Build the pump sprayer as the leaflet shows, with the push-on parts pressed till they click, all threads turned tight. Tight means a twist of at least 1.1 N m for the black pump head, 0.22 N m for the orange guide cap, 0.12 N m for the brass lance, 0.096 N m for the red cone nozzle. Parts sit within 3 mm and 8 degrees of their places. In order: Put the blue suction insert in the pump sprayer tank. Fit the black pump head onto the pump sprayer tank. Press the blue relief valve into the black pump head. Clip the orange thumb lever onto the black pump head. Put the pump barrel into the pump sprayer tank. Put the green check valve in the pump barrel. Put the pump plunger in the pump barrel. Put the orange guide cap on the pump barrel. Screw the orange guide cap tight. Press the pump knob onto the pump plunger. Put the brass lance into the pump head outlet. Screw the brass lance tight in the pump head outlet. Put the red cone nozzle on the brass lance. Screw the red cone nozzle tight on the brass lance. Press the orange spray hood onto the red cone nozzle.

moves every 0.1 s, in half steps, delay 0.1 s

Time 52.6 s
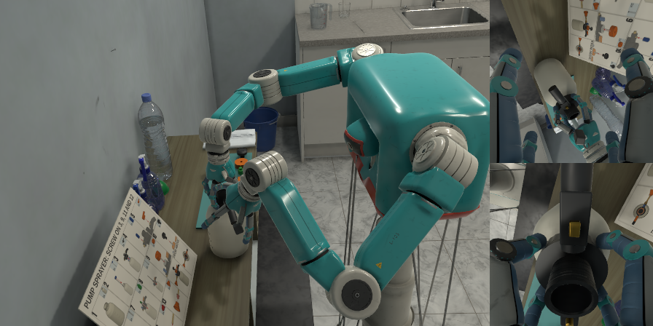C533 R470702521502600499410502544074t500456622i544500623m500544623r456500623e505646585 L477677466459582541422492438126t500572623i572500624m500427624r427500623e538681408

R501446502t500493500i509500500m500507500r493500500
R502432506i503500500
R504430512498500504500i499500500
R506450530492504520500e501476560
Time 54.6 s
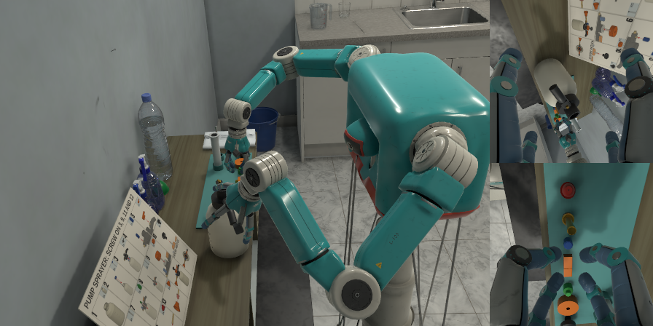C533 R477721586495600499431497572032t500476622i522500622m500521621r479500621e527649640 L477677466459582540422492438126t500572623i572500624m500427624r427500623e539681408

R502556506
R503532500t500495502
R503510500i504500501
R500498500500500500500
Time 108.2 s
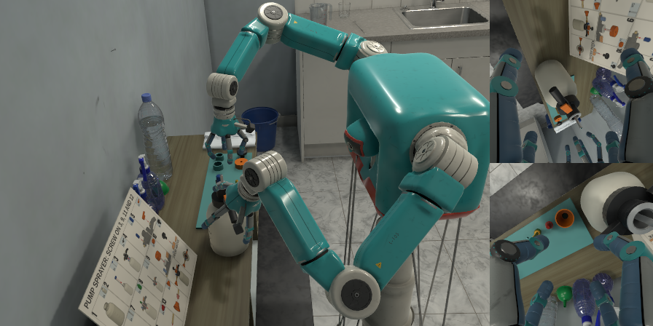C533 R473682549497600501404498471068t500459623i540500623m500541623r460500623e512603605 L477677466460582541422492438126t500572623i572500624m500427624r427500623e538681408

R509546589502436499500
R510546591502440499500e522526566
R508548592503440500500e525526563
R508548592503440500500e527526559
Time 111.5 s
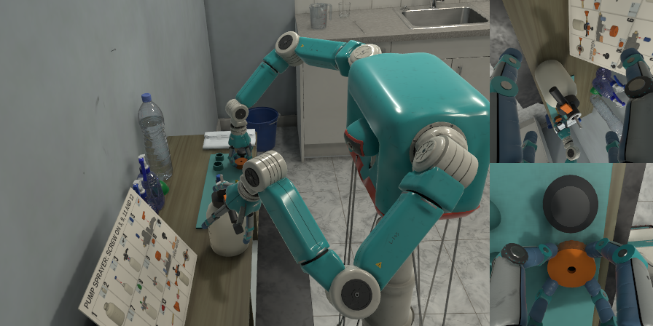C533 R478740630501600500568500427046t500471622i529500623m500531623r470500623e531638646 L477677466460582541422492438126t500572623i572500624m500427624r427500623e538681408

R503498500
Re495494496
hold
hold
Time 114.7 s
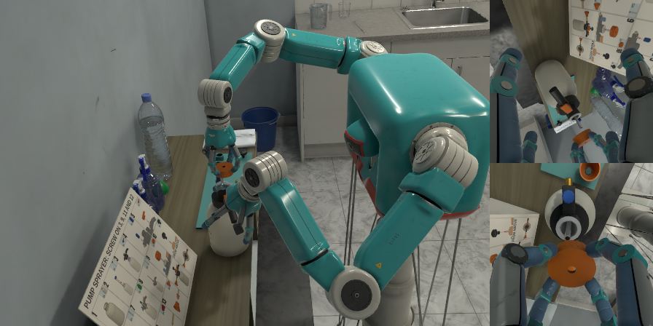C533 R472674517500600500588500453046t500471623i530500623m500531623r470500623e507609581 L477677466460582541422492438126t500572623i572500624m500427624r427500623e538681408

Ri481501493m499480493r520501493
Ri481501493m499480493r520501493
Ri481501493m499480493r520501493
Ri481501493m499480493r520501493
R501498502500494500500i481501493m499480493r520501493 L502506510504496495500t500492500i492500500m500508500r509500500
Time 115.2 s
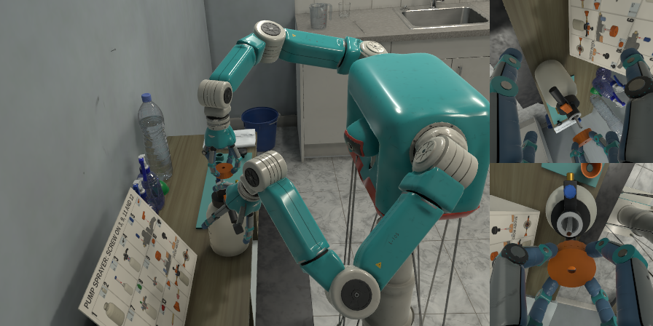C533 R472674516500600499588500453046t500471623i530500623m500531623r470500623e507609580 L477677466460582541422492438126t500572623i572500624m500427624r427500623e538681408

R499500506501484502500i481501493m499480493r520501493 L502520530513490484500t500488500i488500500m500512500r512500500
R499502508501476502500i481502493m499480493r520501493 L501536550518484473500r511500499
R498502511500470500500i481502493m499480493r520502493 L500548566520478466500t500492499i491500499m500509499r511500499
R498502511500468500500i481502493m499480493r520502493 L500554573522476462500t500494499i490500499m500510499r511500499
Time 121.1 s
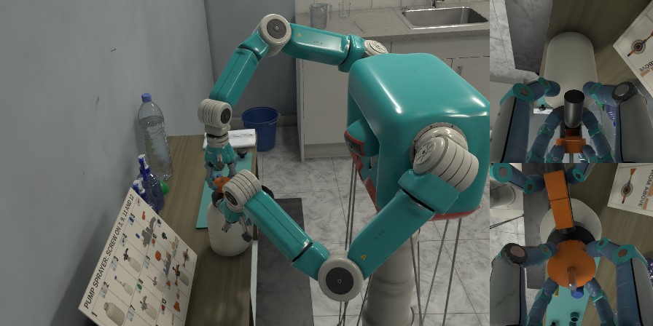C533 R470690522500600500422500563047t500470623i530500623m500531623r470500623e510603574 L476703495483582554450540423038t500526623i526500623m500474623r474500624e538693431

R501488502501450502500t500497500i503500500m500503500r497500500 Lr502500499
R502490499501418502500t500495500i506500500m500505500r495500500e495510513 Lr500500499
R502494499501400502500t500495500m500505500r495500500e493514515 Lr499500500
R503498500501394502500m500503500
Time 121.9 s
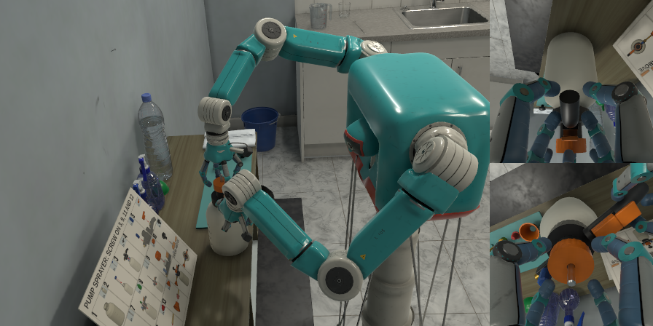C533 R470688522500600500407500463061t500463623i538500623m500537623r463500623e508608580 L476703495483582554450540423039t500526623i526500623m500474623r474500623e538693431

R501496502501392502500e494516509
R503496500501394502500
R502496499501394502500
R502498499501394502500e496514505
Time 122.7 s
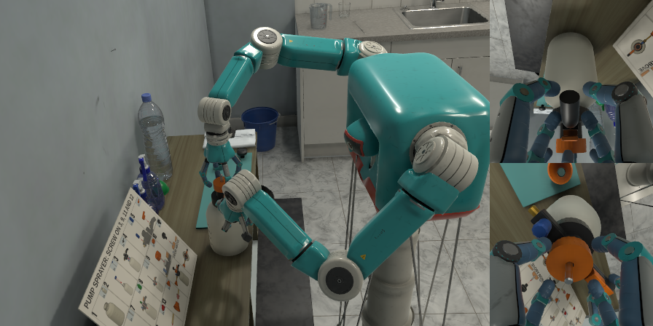C533 R470688522500600500548500412061t500463623i538500623m500537623r463500623e505615584 L476703495483582554450540423039t500526623i526500623m500474623r474500623e538693431

R503496500501394502500e498510504
R503498500501392502500
R502496499501392502500e498508501
R501496502501394502500
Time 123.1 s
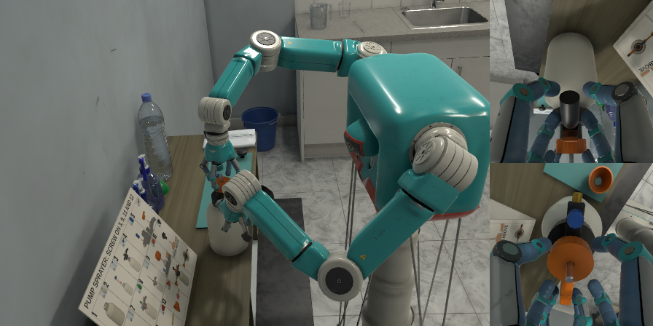C533 R470688522500600500593500464061t500463623i538500623m500537623r463500623e505618585 L476703495483582554450540423039t500526623i526500623m500474623r474500623e538693431

R503496500501392502500
R503498500501392502500e498512504
R502500499501408502500
R502506499501436502500
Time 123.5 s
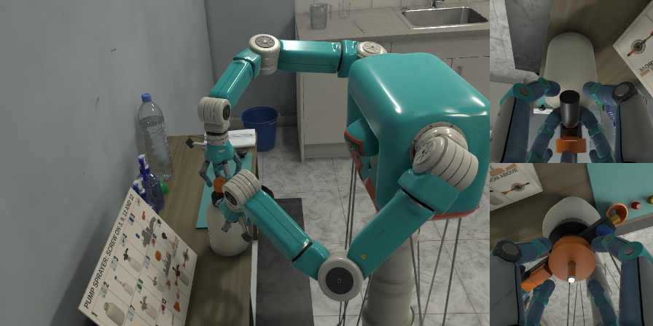C533 R470688523500600500586500551061t500463623i538500623m500537623r463500623e504620585 L476703495483582554450540423039t500526623i526500623m500474623r474500623e538693431

R503510500501462502500t500508500i492500500m500492500r508500500
R503504500t500503500i498500500m500498500r502500500
R503498500500496500500t500506499i489500498m500490498r510500498
Rt500504500i495500500m500495500r504500500
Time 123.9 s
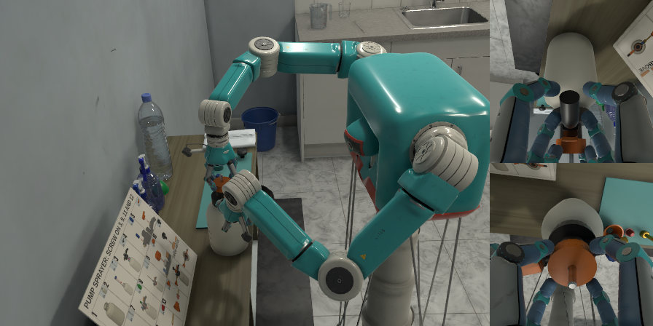C533 R470690523500600500565500576053t500467623i534500623m500533623r467500623e504622586 L476703495483582554450540423039t500526623i526500623m500474623r474500623e538693431

R502498499500522500500
R502498499497564500500t500501500i497500499m500498500e500492497
R503498500497596500500t500507498i487500496m500488496r511500497
R503498500499606498500t500513495i479500492m500479492r520500492
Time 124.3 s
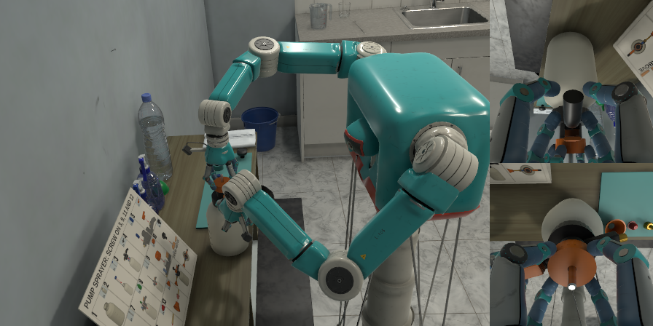C533 R470690522500600500574500567048t500469623i532500623m500531623r469500623e504622585 L476703495483582554450540423039t500526623i526500623m500474623r474500623e538693431

R502498499499606498500t500515494i477500491m500477491r523500491e503486493
R502496499499606498500r521500491
R503496500499606498500
R503496500499606498500e502488496
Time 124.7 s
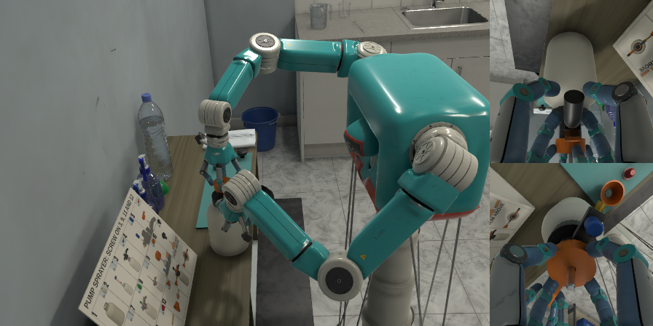C533 R470690522500600500599500487045t500471622i530500623m500529622r471500622e505619585 L476703495483582554450540423039t500526623i526500623m500474623r474500623e538693431

R501496502499606498500
R502496499500604500500
R502496499500606500500e504486492
R503496500497606500500 Lr501500500
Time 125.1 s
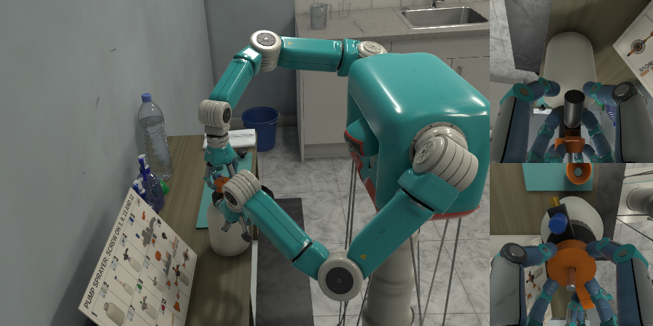C533 R470690522500600500561500421045t500471622i530500623m500529622r471500622e505617584 L476703495483582554450540423039t500526623i526500623m500474623r474500623e538693431

R503496500497606500500e504484495
R501496502499606498500
R502496499499582498500
R502496499497540500500
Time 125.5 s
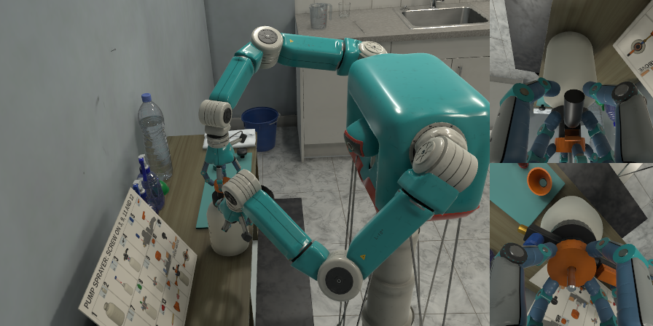C533 R470690523500600500487500401045t500471622i530500623m500529622r471500622e506614582 L476703495483582554450540423039t500526623i526500623m500474623r474500623e538693431

hold
R503496500500502500500
Lr500500499
hold
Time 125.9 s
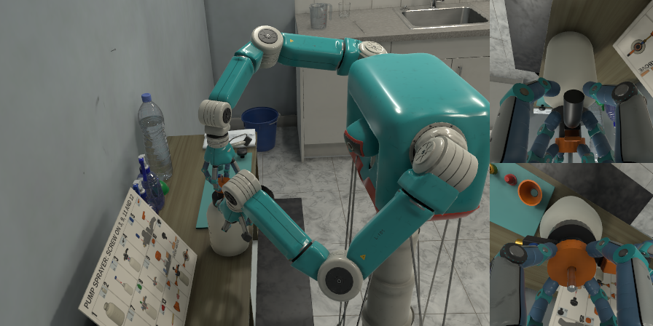C533 R470690522500600500469500405045t500471622i530500623m500529622r471500622e506614582 L476703495483582554450540423039t500526623i526500623m500474623r474500623e538693431

R501496502500522500500e503490498
R501496502498564501500
R502496499497594500500
R503496500499604498500e506484491 Lr501500500
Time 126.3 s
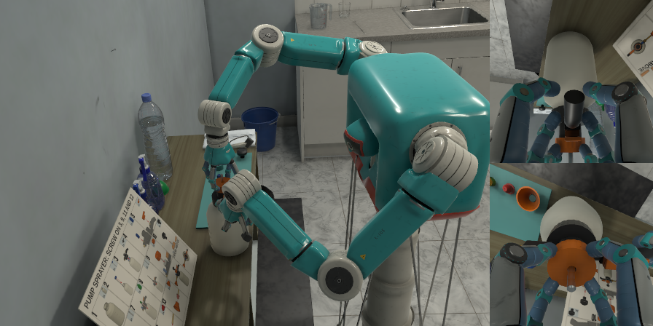C533 R470690522500600500449500414045t500471622i530500623m500529622r471500622e506612581 L476703495483582554450540423039t500526623i526500623m500474623r474500623e538693431

R501496502499606498500
R502496499497606500500e508478487
R502496499498606501500
R503496500500606500500 Lr501500500
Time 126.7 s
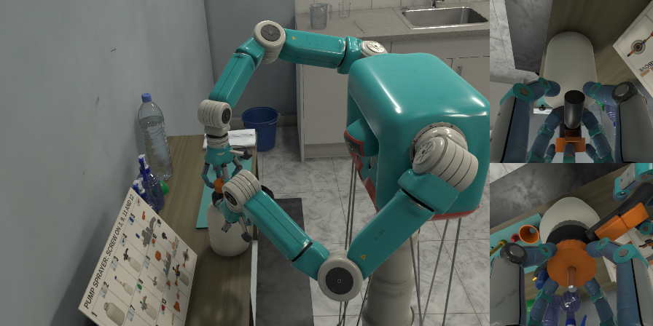C533 R470690522500600500403500474045t500471622i530500623m500529622r471500622e508609579 L476703495483582554450540423039t500526623i526500623m500474623r474500623e538693431

R501496502499606498500i478501492m500478491r521501492e507484485 Lr501500501
R501496502497606500500i478501492r521501492
R502496499498580501500t500507498i489501496m500488496r511501496
R503496500500536500500t500501500i499500500m500499500r501500500
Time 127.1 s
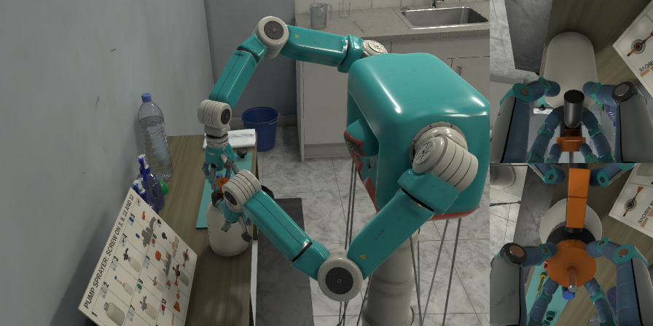C533 R470690523500600500414500550045t500471622i530500623m500529622r471500622e509605576 L476703495483582554450540423039t500526623i526500623m500474623r474500624e538693431

R503492500500500500500t500499500i501500500m500501500r499500500
R503486500498476501500t500497500i502500500m500503500r498500500
R503484500498450501500t500496500i503500500m500503500r497500500e499498508 Lr500500499
R503490500501420502500t500495500i505500500m500505500r494500500e497506510
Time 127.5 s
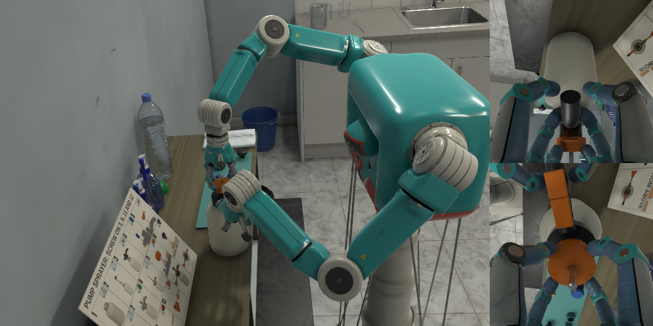C533 R470689522500600500418500557050t500468623i532500623m500532623r469500623e509604576 L476703495483582554450540423039t500526623i526500623m500474623r475500624e538693431

R502496499503398500500m500505500e494516512
R502498499503392500500t500497500
R501498502501394502500i502500500
R503498500501392502500e495516513
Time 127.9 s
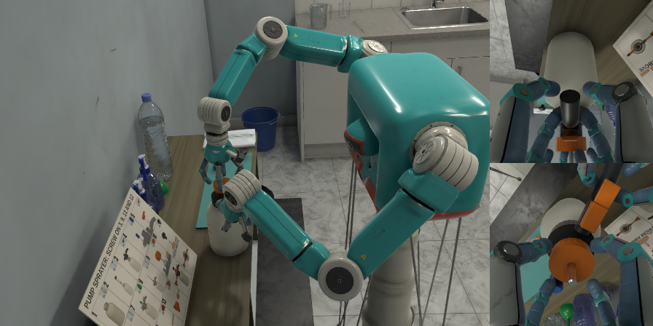C533 R470688522500600500400500502059t500464623i536500623m500536623r464500623e508607578 L476703495483582554450540423039t500526623i526500623m500474623r475500623e538692431

R504496499501392502500
R503496498501392502500
R503498500501394502500e495516511
R501498502501394502500
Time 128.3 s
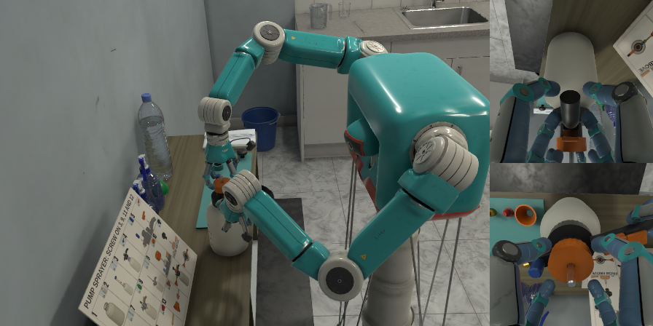C533 R470688522500600500429500430061t500463623i537500623m500537623r463500623e507611581 L476703495483582554450540423039t500526623i526500623m500474623r475500623e538693431

R503496500501392502500
R502496499501392502500e496514505
R502496499501392502500
R502496499501392502500
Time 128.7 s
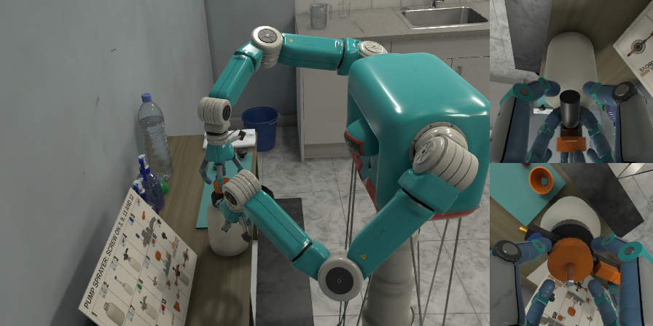C533 R470688523500600500510500401061t500463623i537500623m500537623r463500623e506614583 L476703495483582554450540423039t500526623i526500623m500474623r475500623e538693431

R503498500501392502500e498510504
R503496500502392503500
R504496499502392503500
R503498500501392502500e497514507
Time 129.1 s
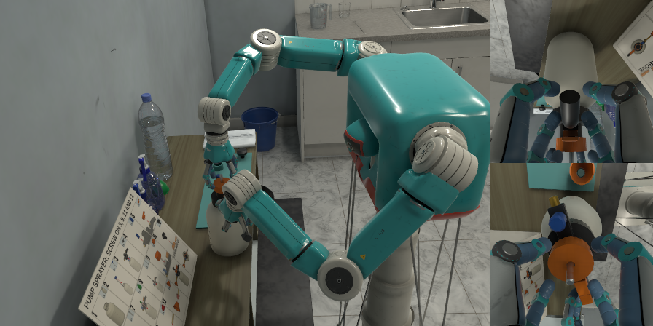C533 R470688522500600500579500438061t500463623i537500623m500537623r463500623e505617584 L476703495483582554450540423039t500526623i526500623m500474623r475500623e538693431

R501498502501392502500
R502496499501394502500
R503496500501394502500e498506501
R503496500501392502500
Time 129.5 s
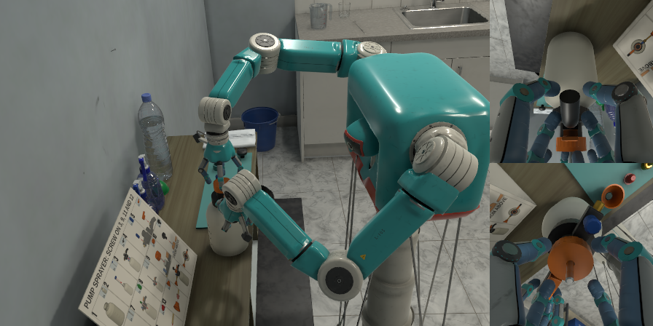C533 R470688522500600500599500513061t500463623i537500623m500537623r463500623e505620585 L476703495483582554450540423039t500526623i526500623m500474623r475500623e538693431

R503500500501408502500
R503508500501436502500
R502508499500462500500t500507500i492500500m500492500r508500500
R502502499500484500500t500511500i488500500m500488500r511500500
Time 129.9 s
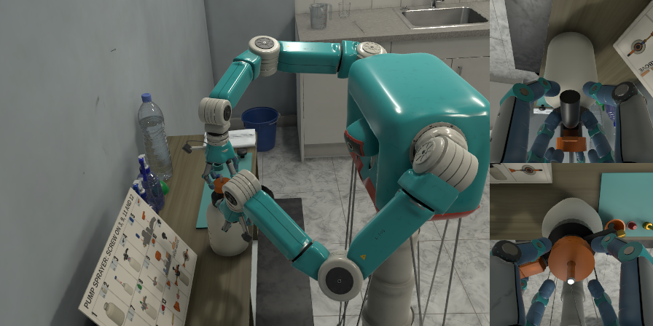C533 R470689523500600500570500571061t500463623i537500623m500537623r463500623e504622586 L476703495483582554450540423039t500526623i526500623m500474623r475500623e538693431

Rt500504500i497500500m500497500r503500500
Rt500503499i493500498m500494498r506500499
R503498500500522500500t500509497i485500494m500486495r513500495
R503498500500564500500t500515494i477500490m500478491r522500491e502492499
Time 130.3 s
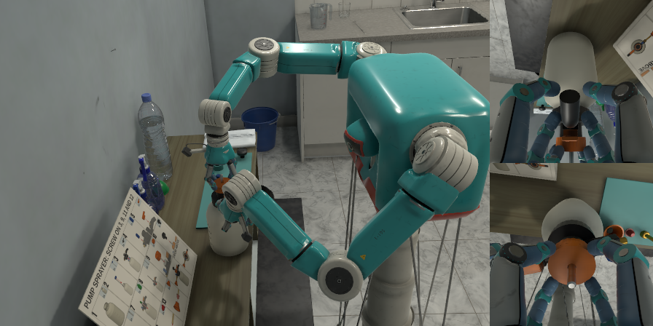C533 R470689522500600500565500576049t500468623i532500623m500531623r469500623e504623586 L476703495483582554450540423039t500526623i526500623m500474623r475500623e538693431

R503498500499594498500i478500491m500480492
R502496499499606498500i479500492r520500492e503488498
R502496499499606498500
R502496499499606498500e503488498
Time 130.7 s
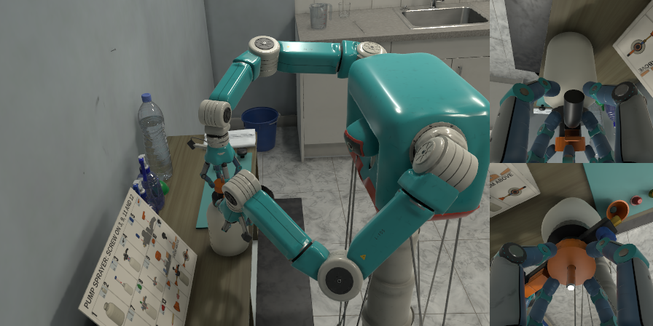C533 R470690522500600500597500526045t500470622i530500622m500529622r471500622e504621585 L476703495483582554450540423039t500526623i526500623m500474623r474500623e538693431

R503496500497606500500
R503496500500606500500e504482495
R503496500499604498500
R502496499499604498500
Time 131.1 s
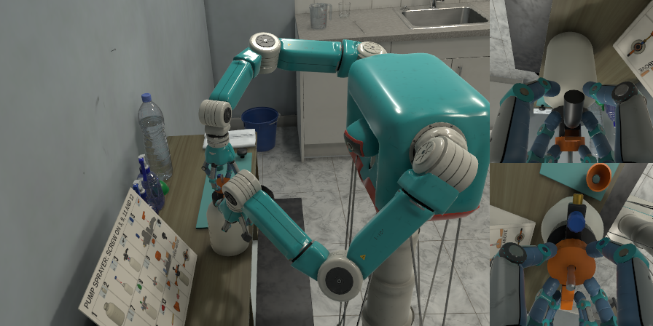C533 R470690522500600500586500449045t500470622i530500622m500529622r471500622e505618584 L476703495483582554450540423039t500526623i526500623m500474623r474500623e538693431

R501496502499606498500e502490496
R501496502499606498500
R503496500497606500500e503484493
R502496499497606500500
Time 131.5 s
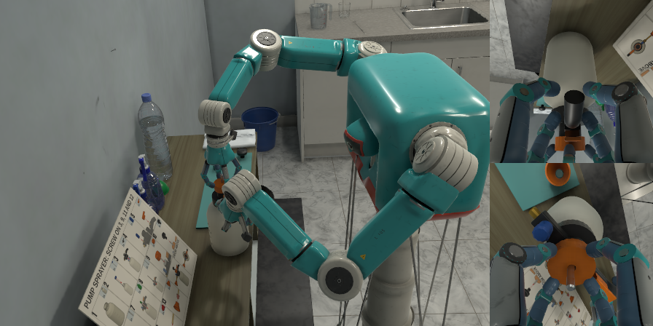C533 R470690523500600500526500403045t500470622i530500622m500529622r471500622e505616583 L476703495483582554450540423039t500526623i526500623m500474623r474500623e538693431

R502496499499604498500
R503496500499606498500e505482489 Lr501500500
R503496500499606498500
R503496500497606500500 Lr501500501
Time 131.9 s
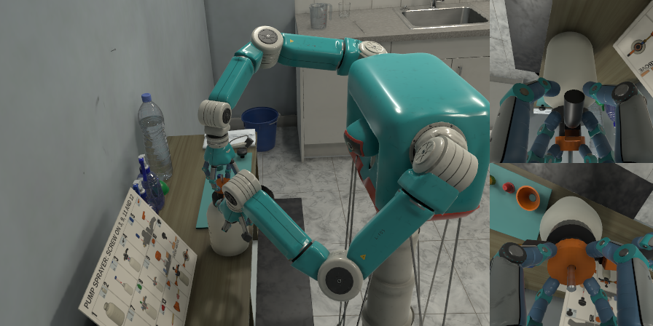C533 R470690522500600500450500413045t500470622i530500622m500529622r471500622e506613581 L476703495483582554451540423039t500526623i526500623m500474623r474500623e538693431

R500496500497606500500e506482491
R501496502497606500500
R502496499500606500500
R503498500499606498500e506484484
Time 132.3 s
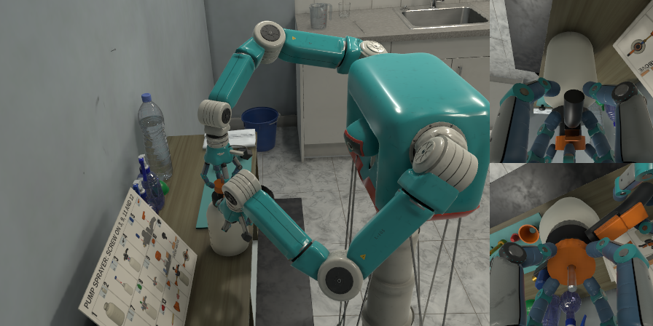C533 R470690523500600500403500474045t500470622i530500622m500529622r471500622e507609579 L476703495483582554450540423039t500526623i526500623m500474623r474500624e538693431

R503498500497606500500 Lr501500499
R503500500497606500500
R502500499500582500500 Lr501500499
R500498500500540500500 L503496500502500499500
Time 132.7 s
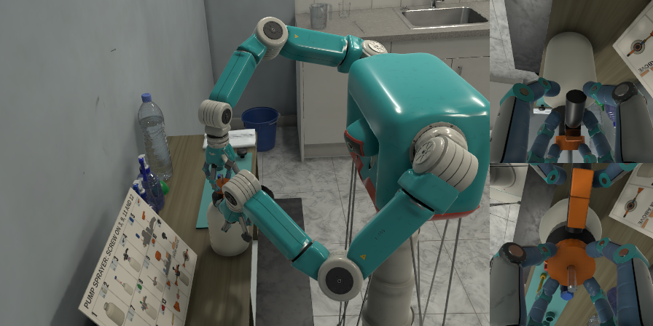C533 R470690522500600500409500541045t500470622i530500622m500529622r471500622e509606577 L476703495483582554451540423039t500526623i526500623m500474623r473500624e538693431

R498498501498514501500 Lt500499500r505500498
Ri481499493m500481493r521499492 Li498500500m500502500
Lt500495498i491500497m500509497r514500495
Lt500500501i501500500m500500501r507500498
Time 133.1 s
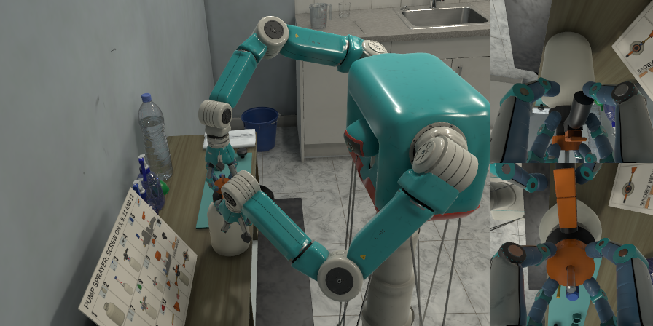C533 R470690522500600500423500564046t500470622i529500622m500529622r470500622e509605576 L475703494483582554451541423039t500526623i526500623m500474623r468500625e538693431

Rt500507498i490499497m500490497r511499497 Lt500510501i511500501m500489501r497500499
R497498500501502502500t500501500i499500500m500500501r501500500 L507496503500500500500t500522500i522500501m500478501r486500498
Rt500499500i501500500m500502500r499500500 Lt500524499i522500500m500478500r482500498
Rt500498500i503500500m500503500r498500500 L505496504t500514500r483500498
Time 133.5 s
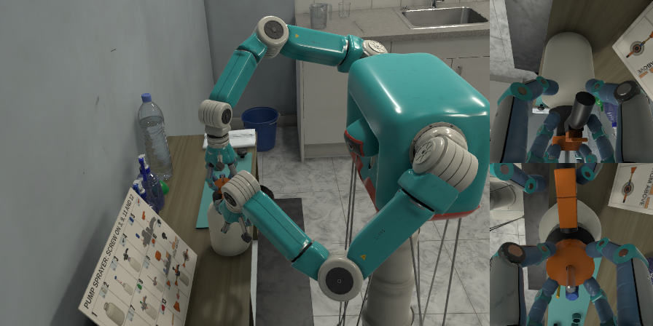C533 R470690522500600500423500564047t500469622i530500622m500529622r470500622e509605576 L476703494483582554452541422052t500534624i531500623m500469624r464500624e538693431

R501486502500500500500t500496500i503500500m500503500r497500500e504490499 Lt500504500r488500498
R502462503t500493500i507500500m500507500r493500500e510476503 Lr498500500
R505452521i507500500m500507500e510466522 L503488493r503500501
R510464552500502500500t500496501r494500501e510466549 L507472483r505500501
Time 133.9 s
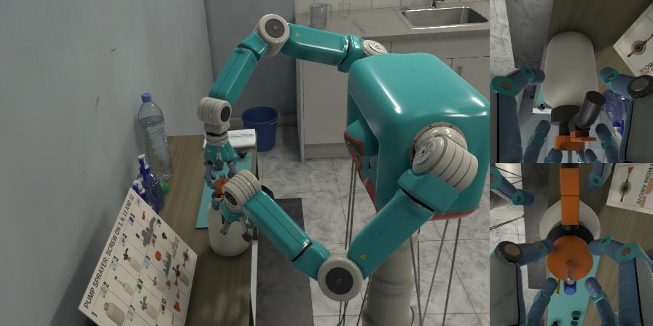C533 R470687523500600500423500564055t500465622i534500623m500533622r466500622e510603576 L476703495483582554452541423080t500547623i546500623m500454623r448500622e538693431

R509482582m500504501e511472571 L510460473500502503500
R510498601500504500500e511478582 L510458469497504507500
R510506608500504500500t500502500i497500500m500497500r503500500e514482586 L511452460493510517500
R511512610499504498500t500507499i489500499m500488498r511500498e517488583 L514444446485518530500
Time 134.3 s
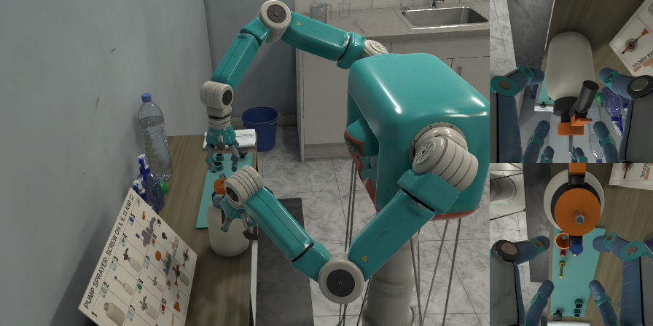C533 R471683538499600500424499565065t500461623i539500623m500539623r461500623e512597590 L477696490482582554450539423080t500547623i546500623m500454623r452500623e537691427

R513518608t500503499i497500500m500496499r504500499 L517438434479526539500
R513522608500504500500t500509498i488500498m500488497r512500497 L517436430477528540500e503458420
R510528605t500498501i504500501m500504501r496500501 L515442438476524536500e505454423
R509534604e519528579 L513452449479522532500
